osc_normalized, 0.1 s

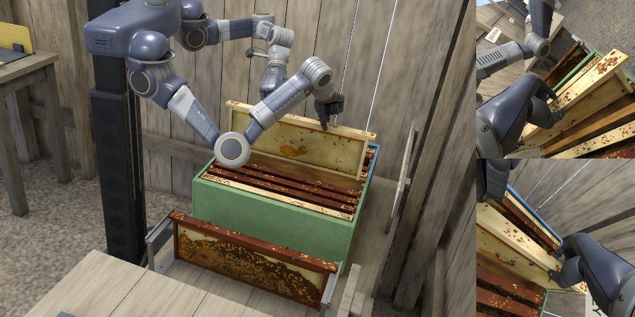R 580 -55 361, 21 0 -98, 24 97 5, 10, tips 13 29 124, 16 64 125, 7 45 63, -10 43 56, -22 42 51. L 405 -14 360, 19 -10 -98, 24 97 -5, 10, tips 15 -30 124, 16 -65 125, 7 -45 63, -10 -42 56, -22 -42 51. Base. Camera 477 -1337 983, -11 85 -52, 99 16 6

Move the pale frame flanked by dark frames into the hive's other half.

[-0.001, -0.003, -0.018, 0.004, -0.004, -0.001, 1.00, 0.000, 0.000, 0.000, 0.000, 0.000, 0.000, 0.000, 0.000, 0.000, 0.000, 0.000, 0.000, 0.000, 0.000, 0.000, 0.000, 0.000, -0.020, 0.000, 0.000, 0.000, 1.00, 0.000, 0.000, 0.000, 0.000, 0.000, 0.000, 0.000, 0.000, 0.000, 0.000, 0.000, 0.000, 0.000, 0.000, 0.000, 0.000, 0.000, 0.000]
